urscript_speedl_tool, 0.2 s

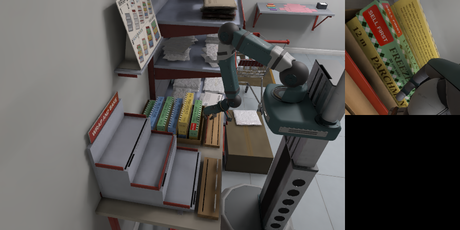R 215 918 1127, 0 92 39, -98 -7 18, 6, tips 15 31 124, 16 61 126, 7 43 74. Base. Camera 1845, 0 62 78, 100 1 0

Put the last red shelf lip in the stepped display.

speedl(in_tool([0.004, 0.000, 0.010, 0.00, 0.00, 0.00]), a=5)
rq_move(239)
set_thumb([0.000, 0.000, 0.000])
set_index([0.000, 0.000, 0.000])
set_middle([0.000, 0.000, 0.000])
set_base([0.000, 0.000, 0.00])
